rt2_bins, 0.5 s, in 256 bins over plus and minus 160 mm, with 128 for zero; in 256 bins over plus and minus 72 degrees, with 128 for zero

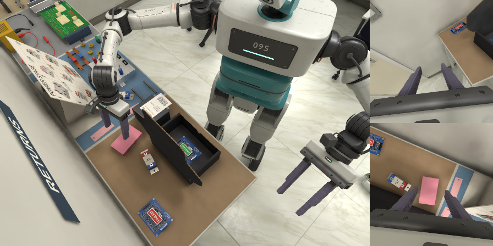R 503 -384 114, 20 -3 -98, -13 -99 0, 83. L 506 240 213, 69 -25 -68, -56 -78 -28, 61. Base. Camera 746 60 888, -43 -25 -87, -45 89 -4

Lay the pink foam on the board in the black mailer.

0 133 131 98 128 128 126 90 128 128 128 128 128 128 134 128 128 128
